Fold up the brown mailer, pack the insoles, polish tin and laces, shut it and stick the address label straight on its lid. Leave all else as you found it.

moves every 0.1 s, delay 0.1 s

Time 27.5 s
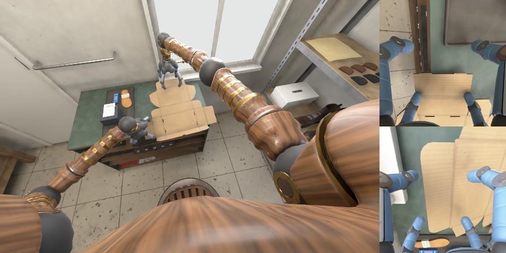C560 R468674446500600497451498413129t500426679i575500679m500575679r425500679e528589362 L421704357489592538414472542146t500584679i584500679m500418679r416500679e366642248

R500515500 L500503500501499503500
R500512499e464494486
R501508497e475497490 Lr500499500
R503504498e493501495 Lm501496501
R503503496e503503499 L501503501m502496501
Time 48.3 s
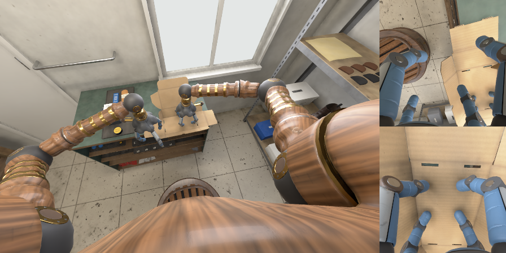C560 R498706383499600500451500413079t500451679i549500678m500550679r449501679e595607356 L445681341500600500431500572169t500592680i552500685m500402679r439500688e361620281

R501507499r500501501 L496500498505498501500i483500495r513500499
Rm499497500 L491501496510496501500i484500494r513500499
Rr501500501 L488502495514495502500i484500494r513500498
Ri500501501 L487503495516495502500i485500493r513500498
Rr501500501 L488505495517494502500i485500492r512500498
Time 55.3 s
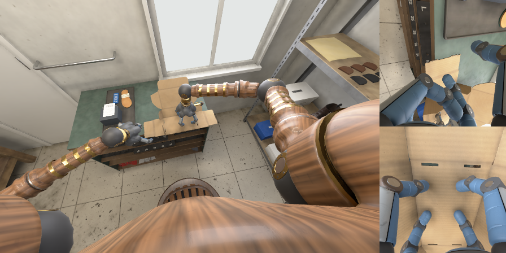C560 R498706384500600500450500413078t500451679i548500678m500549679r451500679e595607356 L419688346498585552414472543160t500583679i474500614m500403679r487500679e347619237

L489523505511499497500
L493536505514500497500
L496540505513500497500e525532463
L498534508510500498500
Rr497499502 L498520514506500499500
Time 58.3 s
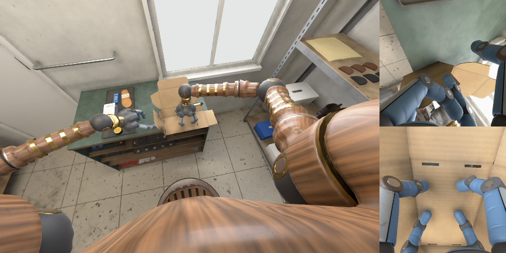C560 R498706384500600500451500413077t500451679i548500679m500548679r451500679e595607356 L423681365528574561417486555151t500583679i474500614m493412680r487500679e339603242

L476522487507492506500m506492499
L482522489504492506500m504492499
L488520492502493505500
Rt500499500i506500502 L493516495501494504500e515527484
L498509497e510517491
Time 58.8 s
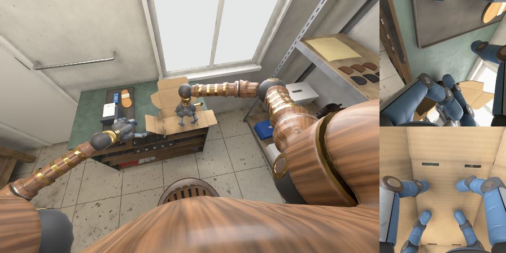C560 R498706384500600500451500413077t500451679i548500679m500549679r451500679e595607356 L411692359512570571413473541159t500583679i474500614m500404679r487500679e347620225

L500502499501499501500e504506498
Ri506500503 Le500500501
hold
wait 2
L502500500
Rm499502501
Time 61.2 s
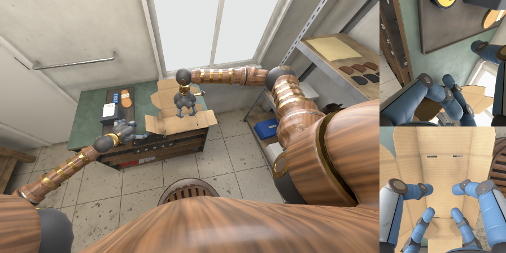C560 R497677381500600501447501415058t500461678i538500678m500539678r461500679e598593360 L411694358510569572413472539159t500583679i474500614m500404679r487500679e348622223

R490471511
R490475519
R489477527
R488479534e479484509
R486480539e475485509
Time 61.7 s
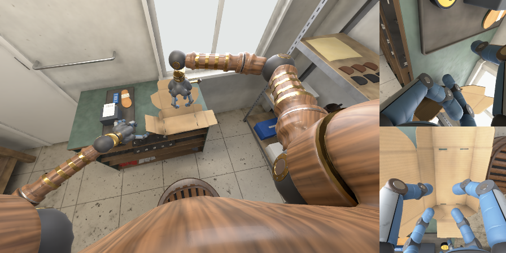C560 R490661390500600500447500415060t500460679i539500679m500540679r461500679e591585364 L411694358510569572413472539159t500583679i474500614m500404679r487500679e348622223

R486482543e473488508
R486486544e471489507
R487490544
R487493542
R487497543
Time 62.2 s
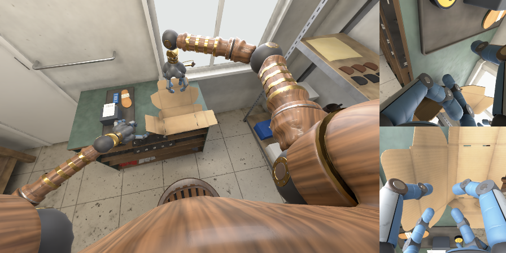C560 R482653413500600499447500415060t500460679i539500679m500540679r460500679e576578368 L411694358510569572413472539159t500583679i474500614m500404679r487500679e348622223

R486498546e456495503
R488499539e460494501
R493500525
R498506511
R501514503
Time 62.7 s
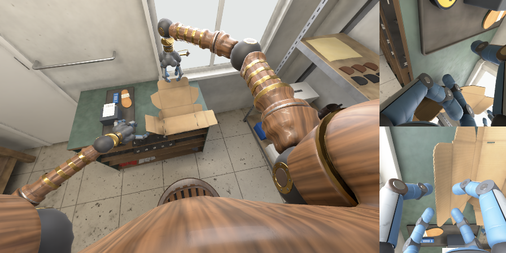C560 R475652434500600499447499415060t500460679i539500679m500540679r460500679e557575369 L411694358510569572413472539159t500583679i474500614m500404679r487500679e349622222

R503521498
R502522497
R501517497
hold
R502500498
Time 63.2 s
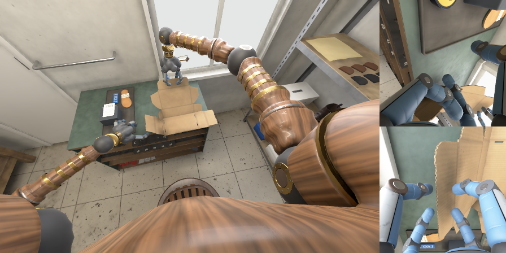C560 R475661434500600500447500415060t500460679i539500679m500540679r460500679e556581368 L411694358510569572413472539159t500583679i474500614m500404679r487500679e348622222

hold
hold
hold
hold
R502498499
hold
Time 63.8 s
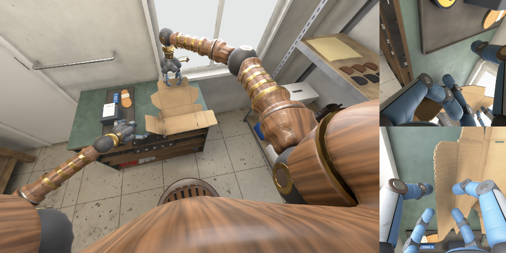C560 R475662434500600500447500415060t500460679i539500679m500540679r460500679e556581368 L411694358510569572413472539159t500583679i474500614m500404679r487500679e349622222

hold
hold
R503496490t500503500i497500500m500497500r503500500
R505492480t500504500i495500500m500496500r505500500e515496501
R507490474t500504500m500495500r505500500
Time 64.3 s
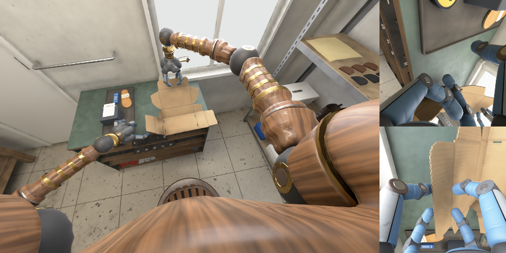C560 R476660431500600501447501415057t500461679i538500679m500539679r461500679e558581368 L411694358510569572413472539159t500583679i474500614m500404679r487500679e349622222

R508489472t500504500i495500500m500495500r505500500
R507490472t500504500i495500500m500495500r505500500
R507492473t500504500i495500500m500495500r505500500
R506494474t500504500i495500500m500495500r505500500
R506495476t500504500i495500500m500495500r505500500e512497499
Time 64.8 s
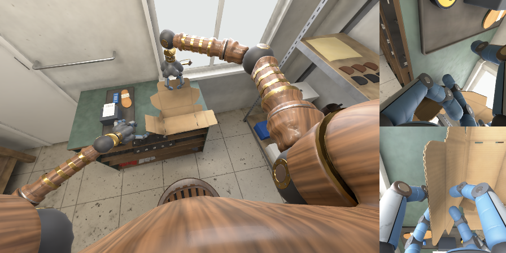C560 R479656417500600501447501416044t500468679i531500679m500532679r469500679e571579368 L411694358510569572413472539159t500583679i474500614m500404679r487500679e348622223

R506495478t500504500i495500500m500495500r505500500
R506495479t500504500i495500500m500495500r506500500
R505497480t500504500i495500500m500495500r506500500
R505498483t500504500i495500500m500495500r506500499
R504498485t500504500i495500500m500495500r506500499
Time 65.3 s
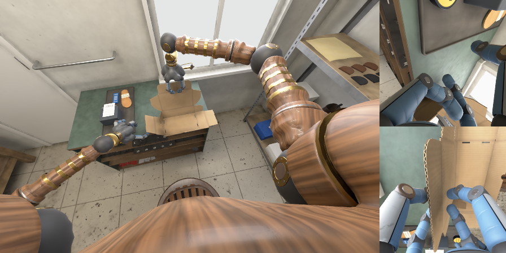C560 R481654406500600501447501415031t500474679i524500679m500525679r476500679e578579368 L411694358510569572413472540159t500583679i474500614m500404679r487500679e348622223

R504498486t500505500i495500500m500495500r506500500
R504499488t500505500i494500500m500495500r505500500
R503499491t500505500i494500500m500494500r505500500
R503500493t500505500i494500499m500494499r506500499
R502502494t500505500i494500499m500494499r506500499
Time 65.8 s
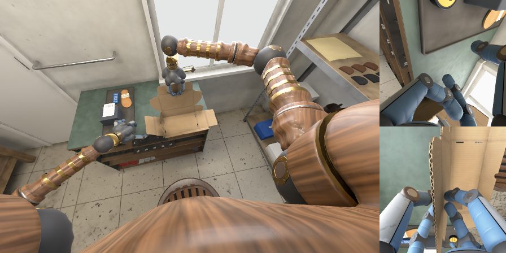C560 R483653400500600501447501416017t500481679i516500679m500517679r483500679e582580367 L411694358510569572413472539159t500583679i474500614m500404679r487500679e348622223

R502507495t500505500i494500500m500494500r506500500
R502511495t500505500i499500500r500501500e500505499
R502515496t500502499i497500498m500497498r504501498e499506499
R502516497t500505496i491500494m500492494r510501494
R502515497t500508494i486500491m500487491r515501491
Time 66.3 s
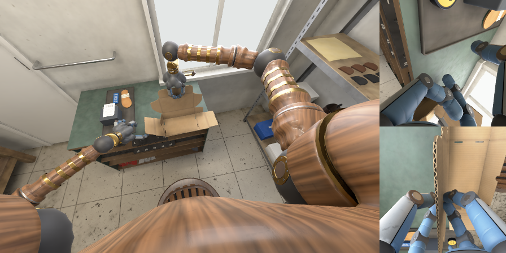C560 R483659398500600500447500415007t500486679i513500679m500513679r486499679e583582366 L411694358510569572413472539159t500583679i474500614m500404679r487500679e348622223

R502515497t500509495i486499492m499487492r515501491
R502515497t500508496r513503492
R502517497i487500493r513502493
R502518498
R502517498
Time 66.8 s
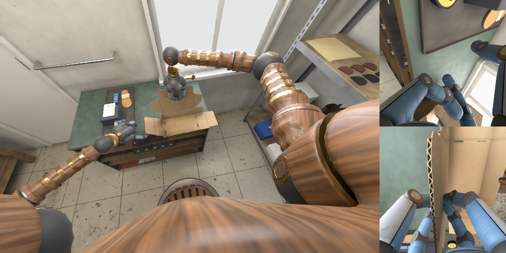C560 R483664398500600501447501415005t500486678i510500677m500511677r489497677e583586366 L411694358510569572413472539159t500583679i474500614m500404679r487500679e348622223

R502515498
R502514497
R502514497
R502511498
R502510498499500500500
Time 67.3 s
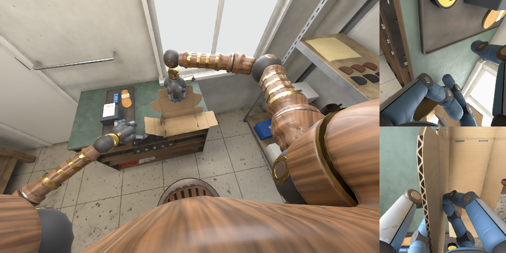C560 R483667398500600501447501415005t500486678i510500677m500511677r489497677e582587366 L411694358510569572413472539159t500583679i474500614m500404679r487500679e348622223

hold
hold
R502507497 L511500494500503500500
R502505497 L521500489501505499500
L527500487502507499500
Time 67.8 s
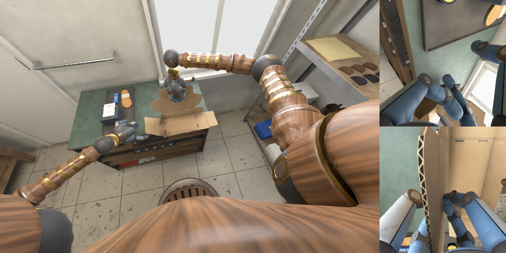C560 R483667398500600500447500415005t500486678i510500677m500511677r489497678e583587366 L414694357512569571414472542159t500583679i474500614m500404679r487500679e348622223

L530500486502509499500
R502505498 L531500487502509499500e501502501
L530500490503509499500e502504502
L530499493504508499500e504508501
Re499500500 L532500495506507499500r497492502
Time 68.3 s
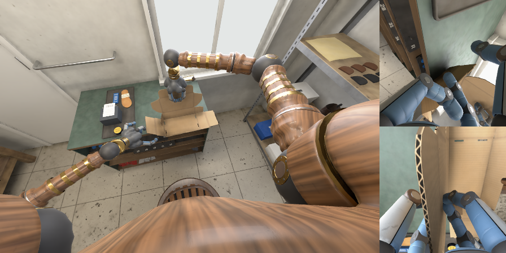C560 R484666398500600500447500415005t500486678i510500677m500511677r489497677e583587366 L430694351524565572421471553159t500583679i474500614m500404679r491506677e349623222

L532497498509505500500r492488504
L529492500511503502500r491488504
L528490502512501502500
L527491505511501502500r496499501
L521492512506500501500r502508498
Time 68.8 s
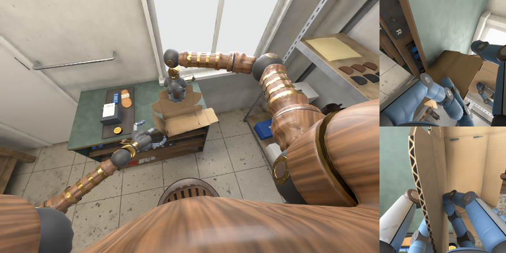C560 R483666398500600500447500415005t500486678i511500677m501511677r490497677e582586366 L446690351528551581425460552159t500583679i474500614m500404679r482491682e359636215

L515492519499498501500r507512496
L514491523492496501500m499499500r511511494e503510541
L516488522488494501500m495498500r512511494
L518489514489491504500m494500500r509506496
L521491506490489508500m493503501r503500500
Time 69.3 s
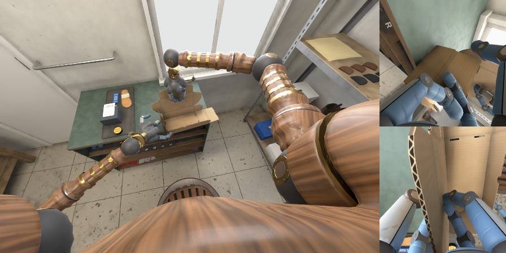C560 R483666398500600500447500415005t500486678i511500677m501511677r490497677e582586366 L454686361522559577423462551163t500583679i474500614m501400678r494507675e365643229

L521494503489488509500m494506501r495491505
R501505496 L520496503487489508500m497509502r486489508e550532539
L519500505485490506500m500510501r485488507
Rm497488493r511502493 L518504506484492504500
R500505497 L516507507483495503500m504497500r491495503
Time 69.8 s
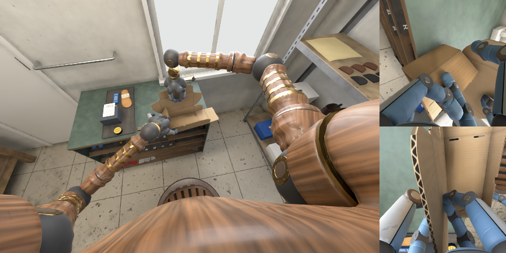C560 R483666397500600500447501415005t500486678i511500677m501511677r490497677e582586366 L463685363501578563419464546157t500583679i474500614m499406679r494502676e386658250

L513509508482496501500m504493499r490494503e547514532
L509511508481497500500m503491499r490494503e540509530
L506512506481498499500m498493499r487495505
R500506498 L503511506482499498500m497499500r487496507
L500511505482499497500m497504501r491499505
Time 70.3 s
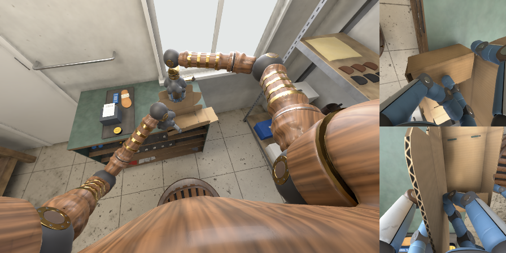C560 R483666397500600500447500415005t500486678i511500677m501511677r490497677e582586366 L467690366498595532417480552166t500583679i474500614m502397678r486497678e405663268

L497511504482499496500r499504502
L496512503483500496500r505508500
R500505496t501509495m495488493r511501494 L494510502486500496500m500502500r508509498
R501505494 L492508500489500497500
R501505493 L494505499m500502500
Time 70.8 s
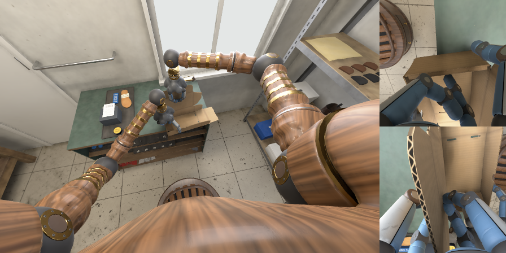C560 R483666396500600500447500415005t500486678i511500677m501511677r490497677e582586365 L466696366505600503416502554162t500583679i474500614m500401679r485501681e406657281

R501505492 Lm499503500
R501505492 Lt500499500m499504500r503503499
R500505493 L498500500m499504500r503503499
L500505500501500503500t500501500
R499505497 L501511500502499507500t500503500m498503501
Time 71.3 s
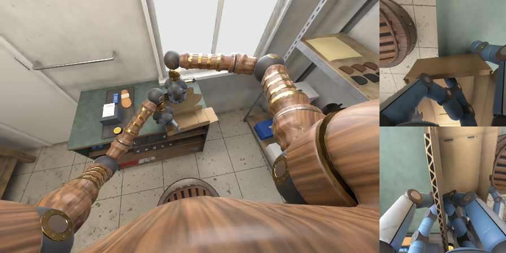C560 R484666393500600501447501415005t500486678i511500677m501511677r490497677e584587365 L465697366505600500416504554159t500582679i474500614m501403678r487504681e406656282

L502514500502499509500t500504500m498502501
L502513500502500509500
Rt501509495r510501494 L501507500502500506500t500497500m500498500r502502499
Rt501509495m494487493 Lt500495500m501497500r504504499
Rt501509495 L499502499t500497500m501496500r505505498
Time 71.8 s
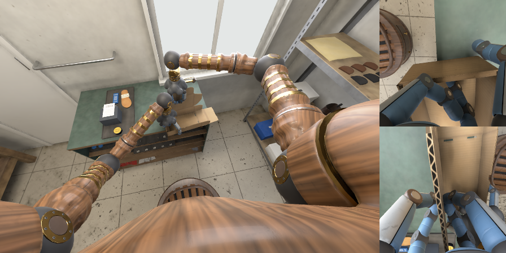C560 R484666393500600500447500415005t500486678i511500678m501511677r490497677e584587365 L466702366492600504416491554161t500584679i474500613m500403679r489505680e408656284

Rt501509495 Lr505506498
Rt501509495m494487492 Li501499503m500499501r505506498
Rt501509495 Lt500483500m500502500r504493497
Rt502509495 Lt500480502i501499504r505489496
Rt502509495 Lt500490505i501499505m499504500
Rt502509495 Lt500489504m499505500
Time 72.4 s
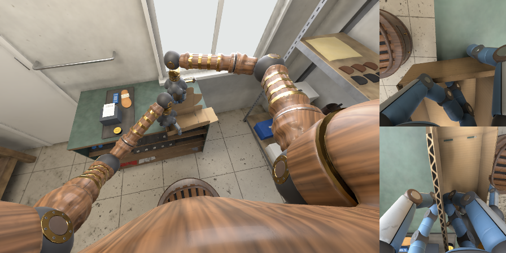C560 R484666393500600500447500415005t500486678i511500678m501511677r490497677e584587365 L466703366492600503416491554148t500569680i474500613m501401679r492501679e408656284

Rt502509495 Lt500488503i502499505m498505500r503497498
Rt502509495 Lt500487503r503496498
Rt502509495 Lt500486502i503500504r504495497
Rt502509495m493487492 Lt500484500i503500503m499499501r504495497
Rt502509495 Lt500480498i503500502m499497501r504495497
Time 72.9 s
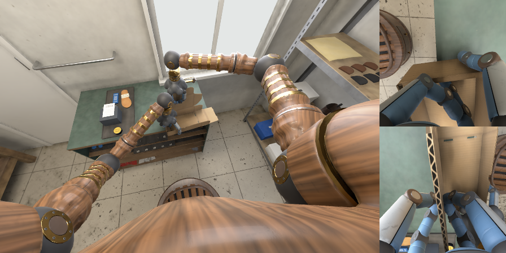C560 R484666393500600500447500415005t500486678i511500678m501511677r490497677e584587365 L466703366492600503416491554127t500552686i474500614m500405678r494493677e408656285

Rt502509495 Lt500479496i500501500m500498500
Rt502509495 Lt500479496r503496497
Rt502509495 Lt500478495i499502503m501503501r504496497
Rt502509495 Lt500478494i500502504m502504501r504496496
Rt502509495r509501495 L503501498500501499500t500477494i501502506m502506502r503496497
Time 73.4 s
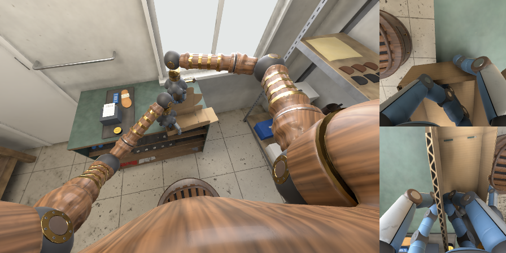C560 R484666393500600500447501415005t500486678i511500677m501511677r490497677e584587365 L465703367491600504416490553120t500541686i473500611m500401678r496485674e408656284

Rt502509495 Li502502507m501507502r503497497
Rt502509495 L504501498499501499500
R499504497t502509495 L502500496496498500500
Rt502509495 L500499494493496501500
Rt502509495m492487492 L500499495495498500500
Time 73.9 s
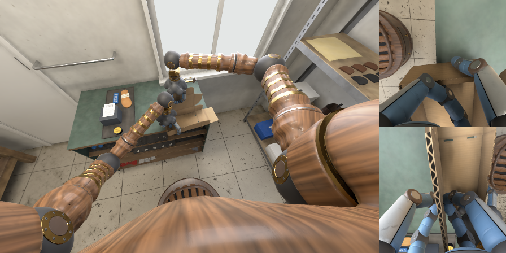C560 R484666393500600500447501415005t500486678i511500678m501511677r490497677e584587365 L465702366489599501415490551112t500535686i473501614m502404679r497480672e409655286

Rt502509495 Li501498498m498498499
Rt502509495 Lt500485495i502497496m496495498r503498497
Rt502509495 Lt500484494i502496496m495493497r504497496
Rt502509495 Lt500484495i502497498m495494498r504497496
Rt502509495 Lt500485495i502498502m497498499r504499496
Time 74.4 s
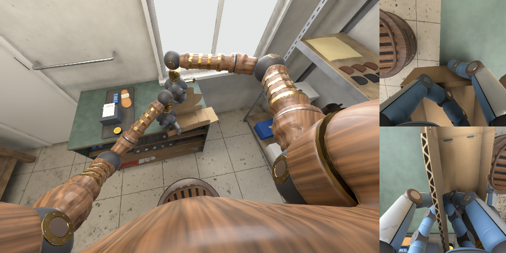C560 R484666393500600500447500415006t500486678i511500677m501511677r490497677e584587365 L464702365488599496414492550107t500527684i474499611m499400678r497477671e410654287

Rt502509495r512503493 L503499499t500486494i501501505m500503501
Rt502509495
Rt502509495 L503499498500499499500i499503504m504506503r503501498
R498503498t502509495 L502497495500495501500i499505505m506509504r503499498e497495506
Rt502509495 L502496493500493502500m507512504e494492508
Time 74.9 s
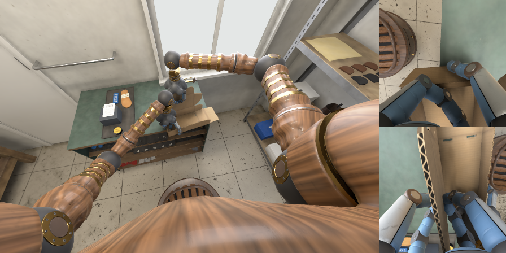C560 R484666393500600500447500415006t500486678i511500678m501511677r490497677e584587365 L464702365488599496413491548105t500524684i474499612m499400678r499475668e410654287

Rt502509495 L502497495500496501500t500487494i499505504m505513503r503500497e496495506
Rt502509495 Lt500486494i500502502m500510501r503502497
Rt502509495 L501498498t500485493i500499499m495504499
Rt502509495
Rt502509495
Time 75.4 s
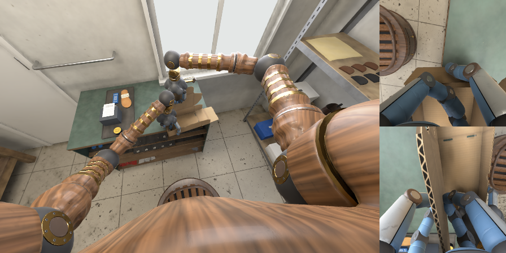C560 R484666393500600500447500415006t500486678i511500678m501511677r490497677e584587365 L464701363485599495410489543092t500520682i473503615m504408680r500474667e408653289

Rt502509495m491487492r511502493 Li501497498m496494499
Rt502509495 Lt500475486i502496498m493490499r506511500
Rt502509495 Li501497499m490489498r508511499
Rt502509495 Lt500475486i500500501m490490498
Rt502509495 Lm493496499r510511497
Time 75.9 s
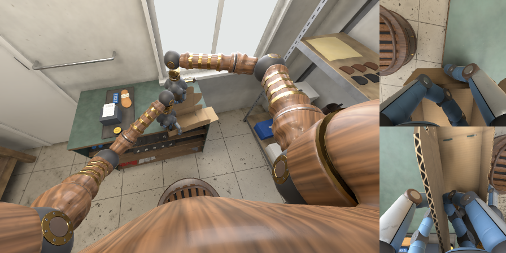C560 R484666393500600500447500415006t500486678i511500678m501511677r490497677e584587365 L464701363486599495410489543099t500517681i475498612m497398678r501474667e408653289

Rt502509495 Lt500477486m499504500r511512494
Rt502509495 Li500502500m505509502r511512493
Rt502509495
Rt502509495 Li500501501r501511500
Rt502509495 Lr499511500
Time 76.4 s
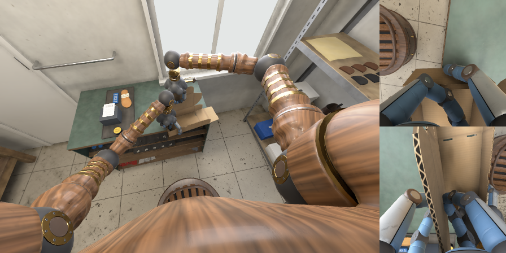C560 R484666393500600500447500415006t500485678i511500678m501511677r490497677e584587365 L464701363486599495410489542097t500516681i474500612m499399678r503476667e408653289

Rt502509495 Li501500504r498511501
Rt502509495 Li502499505m501503500r500511500
Rt502509495 Li502499506r503511499
Rt502509495 Li503499506m501503500r507511497
Rt502509495 Lt500476485i503500507m505508501r510511496
Rt502509495 Lt500475485r509511498
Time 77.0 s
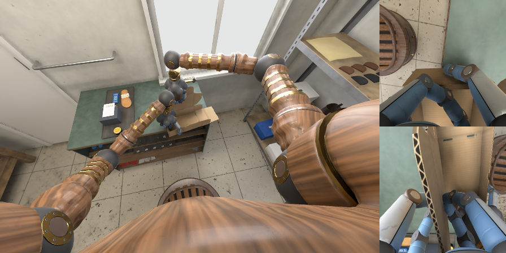C560 R484666393500600500447500415006t500485678i511500678m501511677r490497677e584587365 L464701363485599495410489542095t500516681i474500613m501401678r499479668e408653289

Rt502509495 Li503501507
Rt502509495 Lm501503500r509511497
Rt502509495 Lr511511494
Rt502509495r511501494 Li502501505m499501500r512512492
Rt502509495
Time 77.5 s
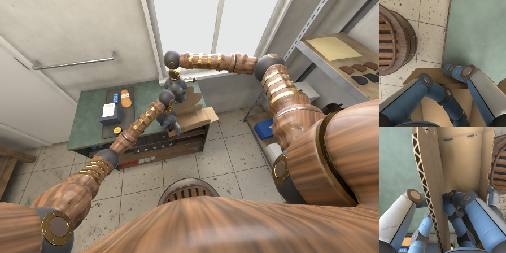C560 R484666393500600500447500415006t500485678i511500678m501511677r490497677e584587365 L464701363485599495410489542091t500516682i474500614m506405678r501479669e408653289

Rt502509495
Rt502510495 Li500500499r502511499
Rt502510495 Lm501504501r502511498
Rt502510495 Li499501498m503506500
Rt502510494 Li499501500m504507500r504511497
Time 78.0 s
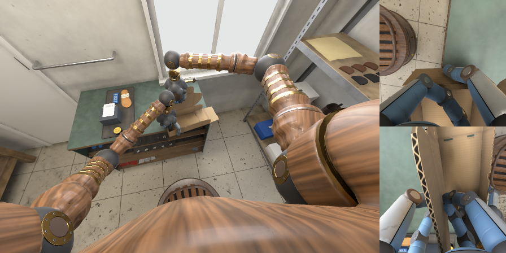C560 R485666393500600500447500415006t500485678i511499678m501511677r490497677e584587365 L464701363485599495410489542090t500515681i474499612m506404678r501480668e408653289

Rt502510494 Li499502501r506511495
Rt502510495 Li500501504m499502500r508511495
Rt502510495
Rt502510495
Rt502510495 L504500499i502499502r503511501
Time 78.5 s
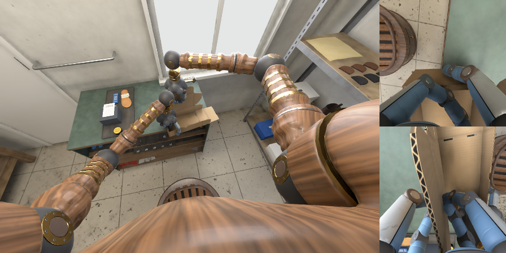C560 R485666393500600500447501415006t500485678i511499678m501511677r490497677e584586365 L464701363485599495410489542086t500514681i472501612m509408677r501482667e408653289

Rt502510495 L504502498500500499500i504498503r505511500e498496504
Rt502510495r512503493 L505503498i505498504r507511499e495494505
Rt502510495 L505505497500500499500i505498507e495495504
Rt502510495 L505506497i505499509r509511497e497497503
Rt502510495 Li503501511r510511495
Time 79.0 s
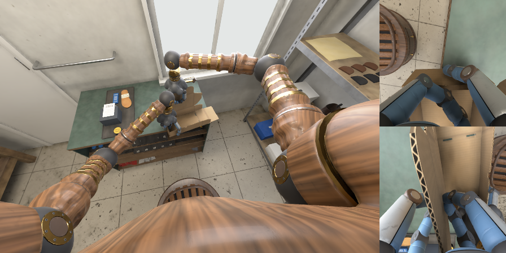C560 R485666393501600500447501415006t500485678i511499678m502511677r490497677e584587365 L464702363485599495409488541086t500514681i475499611m510408677r501482669e406651290

Rt502510494
Rt502510494
Rt502510494 L505506497i499501501r502511498
Rt502510495r511502493 Lt500510500i498502501m500494500r493503502
Rt502510495 Li497502502m500493500r493502502
Rt502510495 Lt500510500i498502504m501493500r493501502
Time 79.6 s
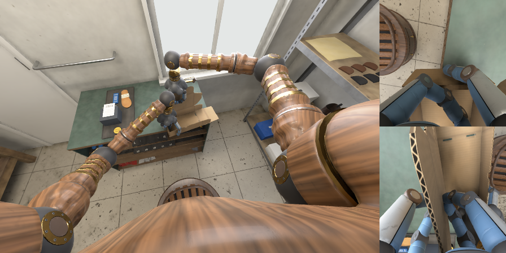C560 R485666393500600500447501415006t500485678i511499678m502511677r490497677e584587365 L464702363485599495409488541089t500516681i474500611m509407677r501483668e405650291

Rt502510494 Lt500511499i501500507m500494500r493498501
Rt502509494 Lt500512500i504498510m500494500r493497501
Rt502509494 Lt500513500i505496508m500494499r493498500
Rt502509495 Lt500511499i506495507m500494500r492499502
Rt502510495 Lt500512498i506495505m500494499r491499502
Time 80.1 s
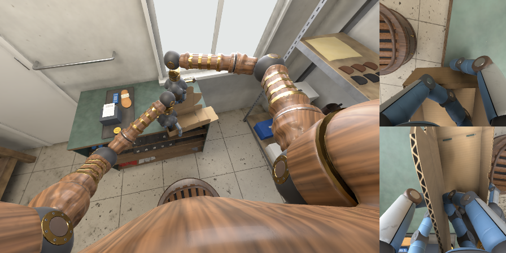C560 R484666393500600500447500415006t500485678i511499678m502511677r490497677e584587365 L465702363485599495410489541119t500535681i472501612m510396677r490482671e405650291

Rt502510495 Lt500514499i506496505m500495499r489499503
Rt502510495 Lt500516500i506498507m500494499r489499503
Rt502510495 Li505501511r489499504
Rt502510495 L500503497i504504512m500496499r488500503
Rt502510495 Li503505511r488500503
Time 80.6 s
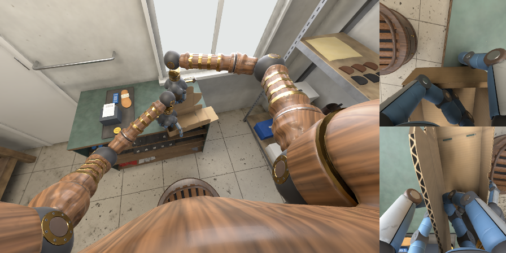C560 R484666393500600500447500415006t500485678i511499678m502511677r490497677e584587365 L465703363486599494410489542148t500555680i476497610m510387676r475481675e406650291

Rt502509495 Li502505509r489500502
Rt502509495r511501493 Li500505506
Rt502509495 L499505499i499503505
Rt502509495i487500493 L499506499i498500503e495498501
Rt502509495 L498508500i498497502e492495503
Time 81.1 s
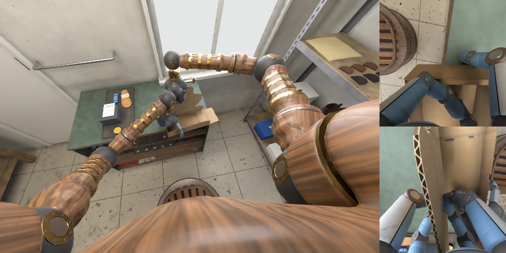C560 R484666393500600500447500415006t500486678i511500677m501511677r490497677e584587365 L465703363485599495410489542151t500557680i474503614m510386675r462481678e406651291

Rt502509495 L498509500i499495501e493495502
Rt502509495 Li501495503e495496501
Rt502509495 Li504495505
Rt502509495 Li506496506
Rt502509495 Li506497505
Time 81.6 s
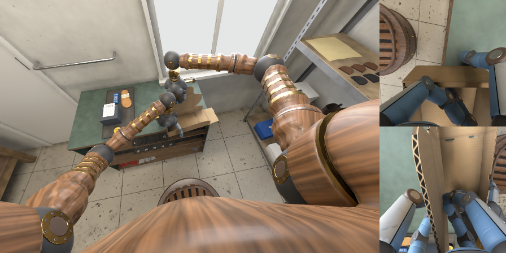C560 R484666393500600500447500415006t500486678i511500678m501511677r490497677e584587365 L465704363485599495410489542151t500557680i471499609m510386675r461481678e403648293

Rt502509495 Li505500507
Rt501505498i494500497m496494497r506501497 L501506497i505502510
R499502498t500499500i499500500m500499500r501500500 Li504504513
R499501498i501500500m500501500r499500500 Li504505513
R499500499t500498500i501500500m499502500r498500500 Li504505513
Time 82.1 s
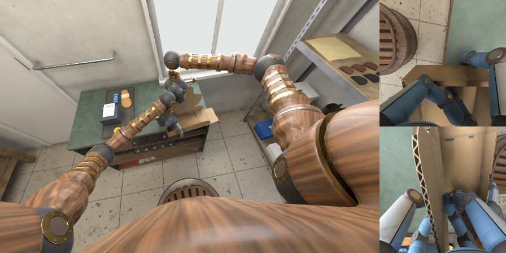C560 R484666393500600500447500415007t500485678i511500678m502512677r489497677e584587365 L465704363486599494410489542151t500557680i474500608m510386675r461481678e403648293

Rt500498500i501500499m499502499r498500499 Li505503513
R499499499t500497499i502500499m499502499r497500499 Li505500513
R503492501t500491500i512500500m499510501r490501501 Li505497513
R509481503t500485500i521500500m499519501r484502501 Li504494511
R513470504t500482501i523500501m499526501r479502502e510483501
